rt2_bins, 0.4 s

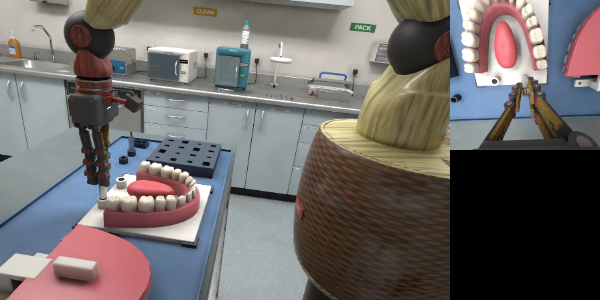R 651 20 98, 0 0 -100, 11 99 0, 13. Base. Camera 415 565 404, -4 -92 -38, -100 0 10

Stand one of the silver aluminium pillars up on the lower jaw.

0 128 129 126 128 128 128 255 128 128 128
